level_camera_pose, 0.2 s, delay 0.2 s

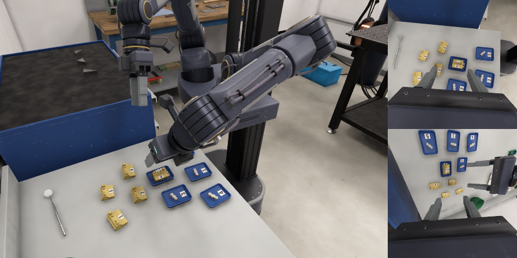R -144 340 588, 1 88 -48, 50 -42 -76, 50. L -78 440 480, -42 80 43, 81 12 57, 70. Camera 565, 0 59 81, 100 0 0
R464585397501588452550458424050 L481610370458580543581512557070

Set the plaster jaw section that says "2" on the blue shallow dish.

done
